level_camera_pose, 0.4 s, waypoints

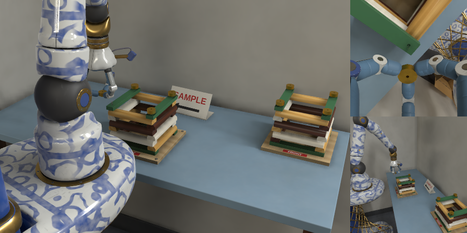R -210 487 1077, 0 100 0, -32 0 -95, 20, tips 0 -19 132, 15 9 132, -16 8 132. Base. Camera 1463, 0 46 89, 100 0 0
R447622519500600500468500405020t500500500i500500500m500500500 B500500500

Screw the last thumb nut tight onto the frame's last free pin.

R451623520500600500468500405005t500503499i497498498m503498499
